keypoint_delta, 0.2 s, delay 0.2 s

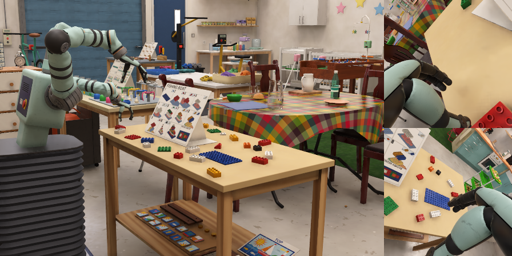R -252 221 2009, 0 100 0, 100 0 9, 81, tips 13 -10 103, 18 89 104, 3 90 105. L -378 508 2614, 0 100 1, -78 1 -63, 54, tips 12 -6 104, 18 -72 105, 4 -73 105. Base. Camera 563, 0 21 98, 100 0 0

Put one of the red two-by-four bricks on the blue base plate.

R500500500t500500500i500500500 L473505461503500497499501501t500500500i500500500m500500500
